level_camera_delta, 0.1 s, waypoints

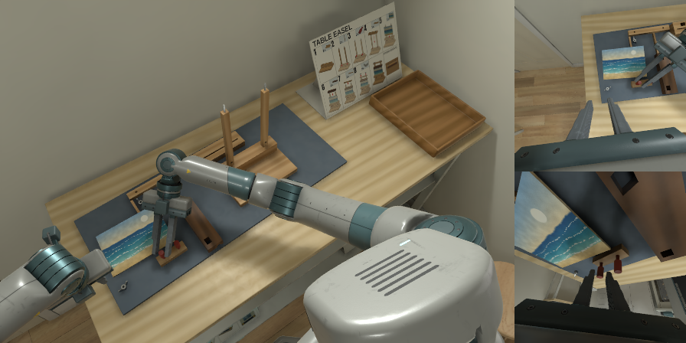R -279 995 411, -16 71 -69, 97 0 -23, 26. L -380 835 263, -18 96 22, 79 0 61, 35. Base. Camera 1061, -1 82 57, 100 1 0

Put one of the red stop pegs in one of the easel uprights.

R500507499500501500500 L500500500500500500500
